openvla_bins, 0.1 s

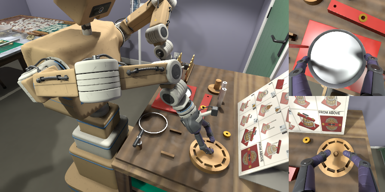R 229 165 592, 59 76 27, -38 56 -73, 32, tips 0 -24 146, 0 24 147. L 164 -26 883, 34 76 56, -4 61 -79, 126, tips 0 80 142, 0 -81 142. Base. Camera 1394, 0 -79 -61

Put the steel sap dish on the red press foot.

128 128 128 128 128 128 65 128 128 128 128 128 128 128 129 129 128 128 128 255 128 128 128 128 128 128 128 128 128
